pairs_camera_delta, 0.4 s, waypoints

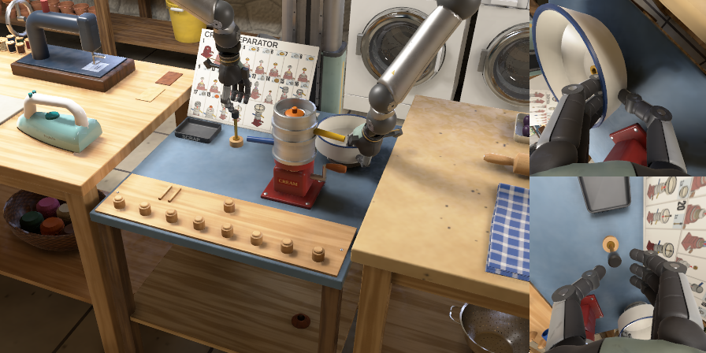R -91 -229 1822, 7 73 68, 44 -63 64, 35, tips 0 -27 145, 23 26 147, 0 26 146, -23 26 147. L 274 -64 1726, -10 35 93, 17 93 -33, 0, tips 0 9 142, 23 -10 146, 0 -7 146, -23 -11 146. Base. Camera 1010, -1 -82 -58

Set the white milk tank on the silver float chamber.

R: position x=+0 y=+0 z=+0 rotation rx=+0.0 ry=+0.0 rz=+0.0 grip=+1 thumb thumb_x=+0 thumb_y=+0 thumb_z=+0 index index_x=+0 index_y=+0 index_z=+0 middle middle_x=+0 middle_y=+0 middle_z=+0 ring ring_x=+0 ring_y=+0 ring_z=+0 | L: position x=-1 y=-18 z=-13 rotation rx=+0.3 ry=+0.0 rz=+0.0 thumb thumb_x=+0 thumb_y=-30 thumb_z=-21 index index_x=+0 index_y=+19 index_z=-9 middle middle_x=+0 middle_y=+23 middle_z=-13 ring ring_x=+0 ring_y=+20 ring_z=-10
